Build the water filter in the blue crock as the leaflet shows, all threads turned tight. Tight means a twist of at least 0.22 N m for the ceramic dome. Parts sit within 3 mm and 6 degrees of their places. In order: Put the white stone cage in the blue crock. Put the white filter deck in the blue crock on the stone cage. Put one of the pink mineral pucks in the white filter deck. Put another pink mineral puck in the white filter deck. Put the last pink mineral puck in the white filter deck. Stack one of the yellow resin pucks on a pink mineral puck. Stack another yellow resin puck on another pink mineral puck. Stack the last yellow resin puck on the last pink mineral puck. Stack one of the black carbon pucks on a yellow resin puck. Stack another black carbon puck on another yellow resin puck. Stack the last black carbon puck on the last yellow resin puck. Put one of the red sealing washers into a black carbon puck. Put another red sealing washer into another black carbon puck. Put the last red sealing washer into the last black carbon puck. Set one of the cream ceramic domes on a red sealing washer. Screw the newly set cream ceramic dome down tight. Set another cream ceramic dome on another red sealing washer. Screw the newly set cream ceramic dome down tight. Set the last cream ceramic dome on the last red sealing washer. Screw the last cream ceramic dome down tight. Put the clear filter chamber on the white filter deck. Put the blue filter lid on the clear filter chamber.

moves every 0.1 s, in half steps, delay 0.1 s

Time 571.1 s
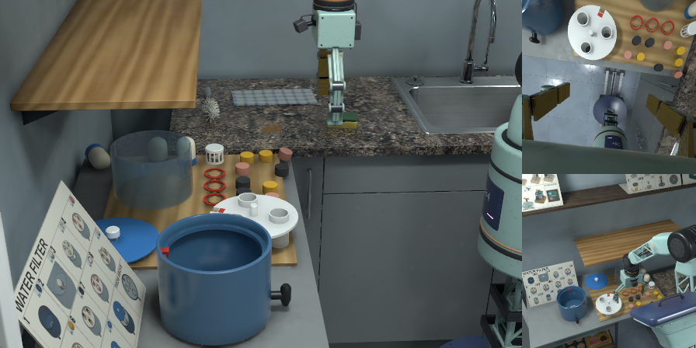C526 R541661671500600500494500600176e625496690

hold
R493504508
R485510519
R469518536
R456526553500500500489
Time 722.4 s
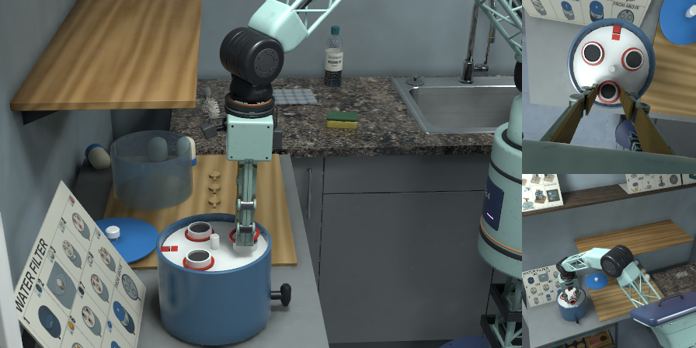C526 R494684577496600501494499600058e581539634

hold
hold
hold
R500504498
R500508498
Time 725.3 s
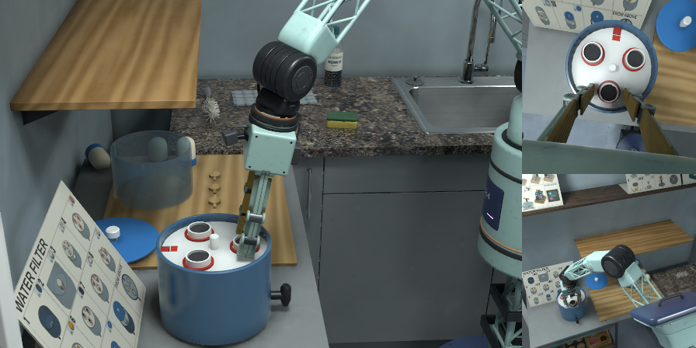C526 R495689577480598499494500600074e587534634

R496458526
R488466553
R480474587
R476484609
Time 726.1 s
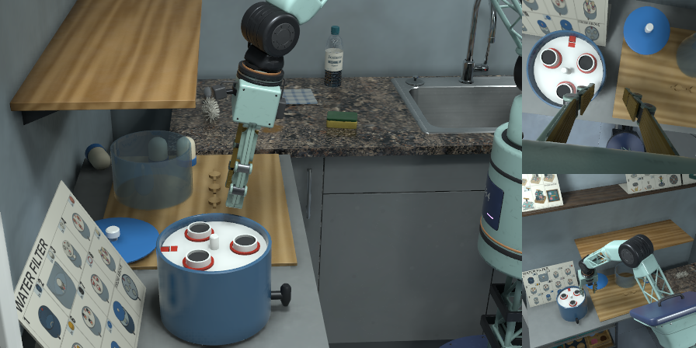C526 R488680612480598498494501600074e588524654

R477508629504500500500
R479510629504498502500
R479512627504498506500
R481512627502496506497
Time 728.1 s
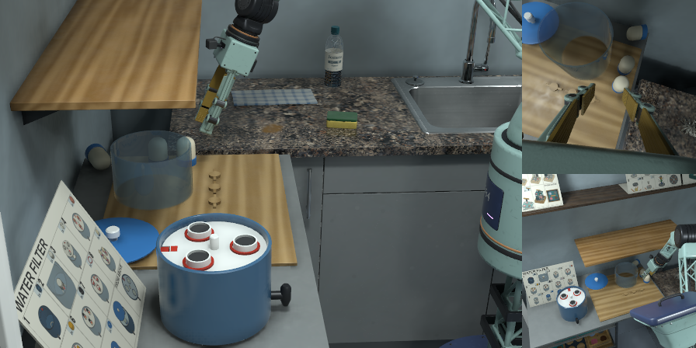C526 R463697743459591489476501597071e572530731

R475520538
R483520515
R490514501
hold
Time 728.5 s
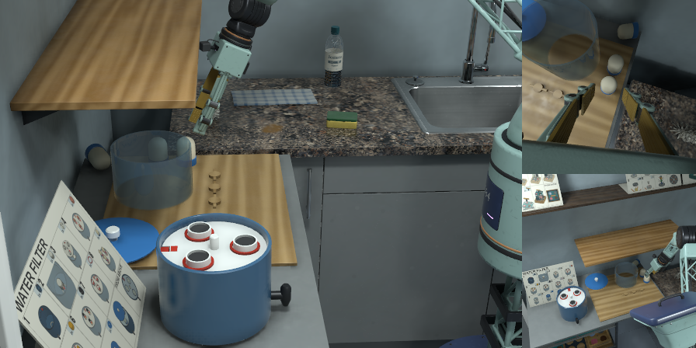C526 R458702750458590489476500597071e567536737

R498502498
hold
hold
hold
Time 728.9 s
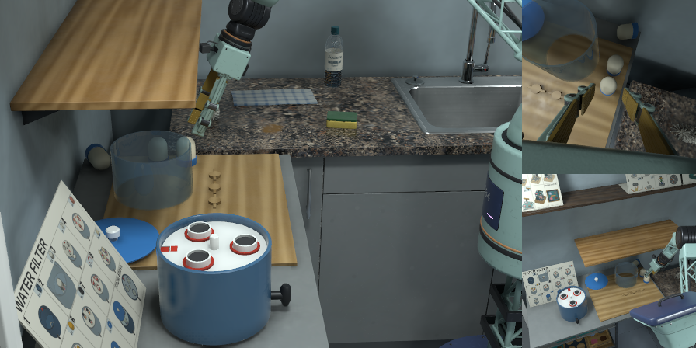C526 R457702750458590490477500597071e567536736

R494514498
R486532495
R476550492
R472554492500500502500
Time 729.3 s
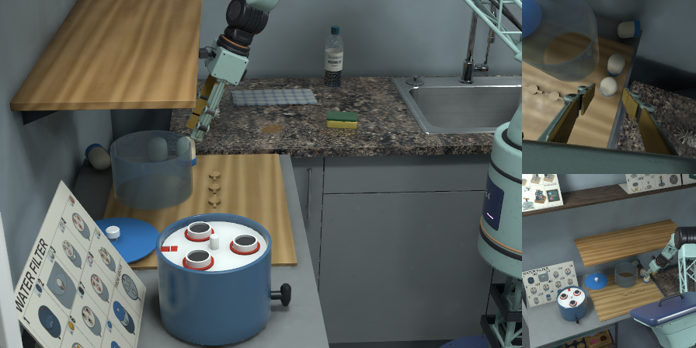C526 R456707749458590490477500597071e564539736

R476550494
R480542497
R486528497
R488516499
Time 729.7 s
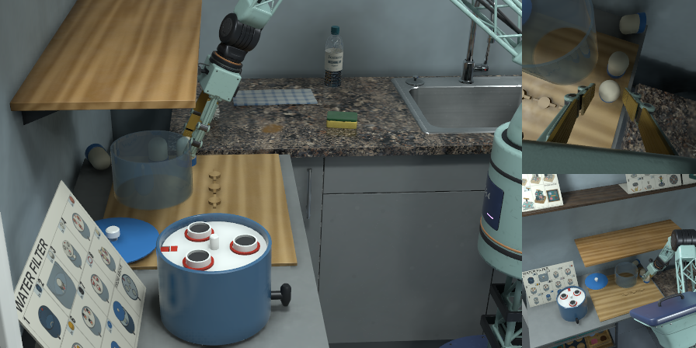C526 R451717748458590490477500597071e557547737

R494506500
hold
hold
R500500500500500500466
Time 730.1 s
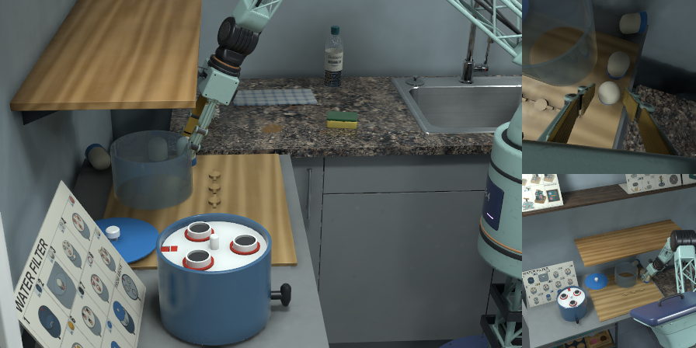C526 R450719748458590490477500597071e555549737

R500500500
hold
hold
hold
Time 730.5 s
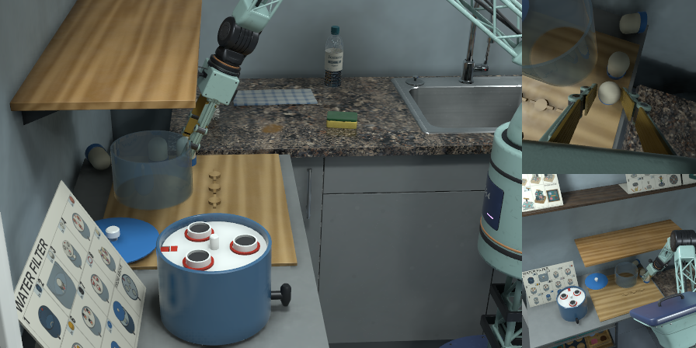C526 R450719748458590490477500597054e555549737

hold
hold
hold
R500484500
R504464496
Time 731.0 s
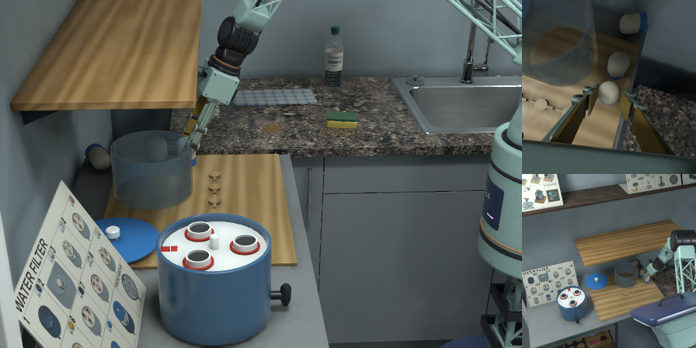C526 R450719748458590490477500597051e555549737

R522446477
R537440454
R555440428
R564446408498500498500
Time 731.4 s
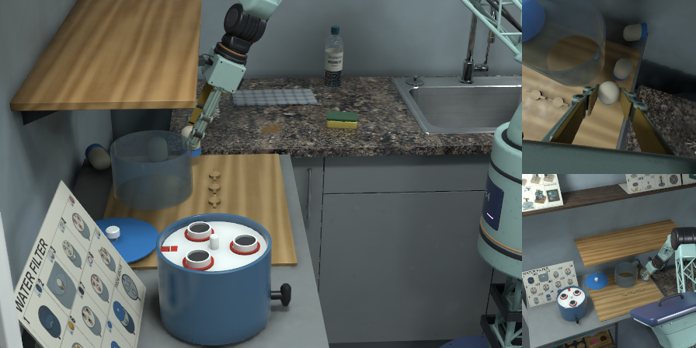C526 R455707741456589490477499597051e562540733

R565452394
R558454390496498496500
R546454385494498496500
R536452382492498495500
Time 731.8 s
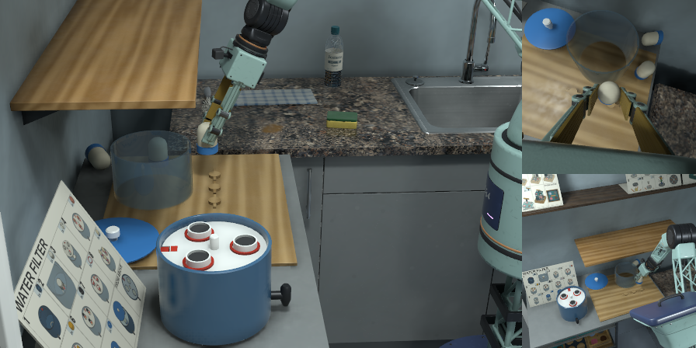C526 R467697721456589490478499597051e573526719

R524450379492498495500
R516448379492498495500
R508448378492498495500
R503448376492498497500
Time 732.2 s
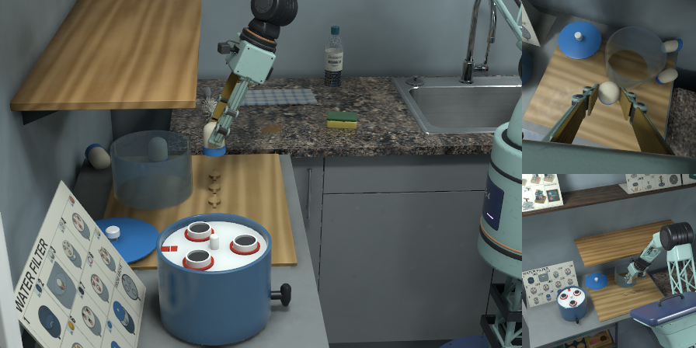C526 R473686696458590487478503597051e583518705

R499450374492498497500
R499454374
R499458372492498499500
R501464370492498499500
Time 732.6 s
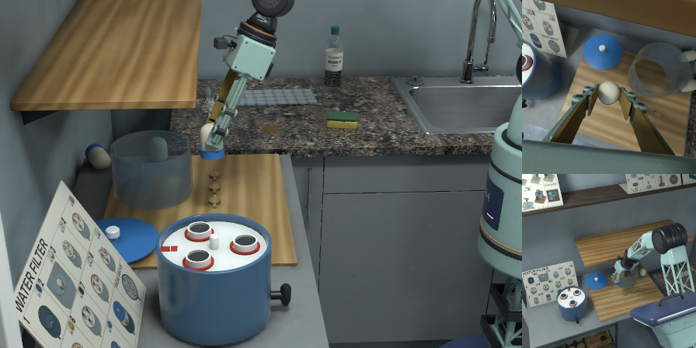C526 R474675669460590484478507597051e589514692

R501472368492498499500
R503478368492498499500
R503484368492498499500
R505486366492498499500
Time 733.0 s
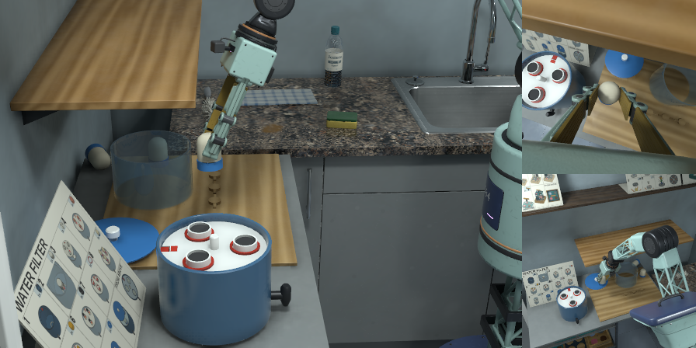C526 R474669637460590481478511597051e592514679

R503490364492500499500
R503492366492500501500
R501494368
R499496368494498502500
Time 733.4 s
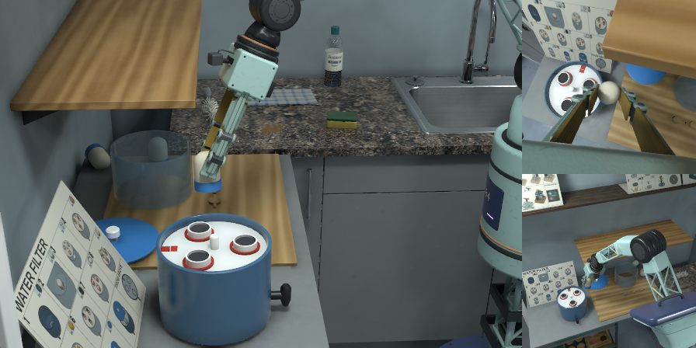C526 R475667608461589478478514597051e592516666

R497500367494498500500
R495502371
R492510385
R493518403
